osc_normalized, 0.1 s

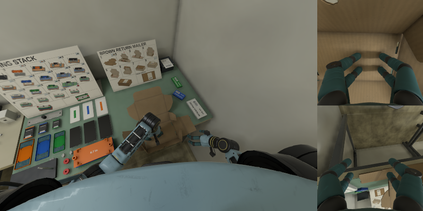R 288 -268 860, 47 31 -82, -28 94 19, 81, tips 18 -49 132, 19 48 131, -19 48 131, -19 -49 131. L 327 0 868, 0 0 -100, -23 97 0, 38, tips 18 27 131, 19 -28 131, -19 -26 131, -19 26 131. Base. Head -7 59. Camera 116 -10 1578, 51 -6 -86, -12 -99 0

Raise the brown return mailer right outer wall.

[0.039, 0.019, -0.057, -0.005, -0.007, 0.010, -0.46, 0.000, 0.000, 0.000, 0.000, 0.000, 0.000, 0.000, 0.000, 0.000, 0.000, 0.000, 0.000, 0.000, 0.000, 0.000, 0.000, 0.000, 0.000, 0.28, 0.000, 0.000, 0.000, 0.000, 0.009, -0.001, 0.000, 0.000, 0.000, 0.000, 0.000, 0.000, 0.000, 0.000, 0.000, 0.000, 0.000]
